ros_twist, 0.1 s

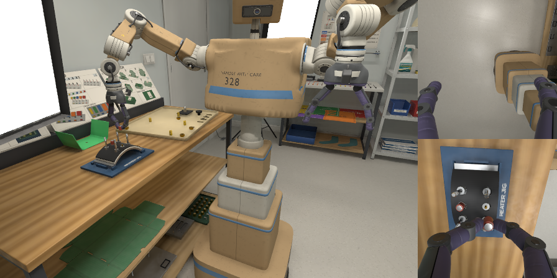R 378 -450 166, 0 0 -100, 0 100 0, 10, tips 0 -12 145, 0 14 146. L 388 332 286, 0 0 -100, 0 -100 0, 126, tips 0 75 146, 0 -74 147. Base. Camera 1064 292 485, -83 -41 -38, -43 90 -2

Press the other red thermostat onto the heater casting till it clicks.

right_twist: {linear: {x: 0.005, y: -0.013, z: -0.084}, angular: {x: 0.00, y: 0.00, z: 0.00}}
right_gripper: {position: 0.000}
right_thumb: {thumb_x: 0.000, thumb_y: 0.000, thumb_z: 0.000}
right_index: {index_x: 0.000, index_y: 0.000, index_z: 0.000}
left_twist: {linear: {x: 0.000, y: 0.000, z: 0.000}, angular: {x: 0.00, y: 0.00, z: 0.00}}
left_gripper: {position: 0.126}
left_thumb: {thumb_x: 0.000, thumb_y: 0.000, thumb_z: 0.000}
left_index: {index_x: 0.000, index_y: 0.000, index_z: 0.000}
cmd_vel: {linear: {x: 0.000, y: 0.000}, angular: {z: 0.00}}
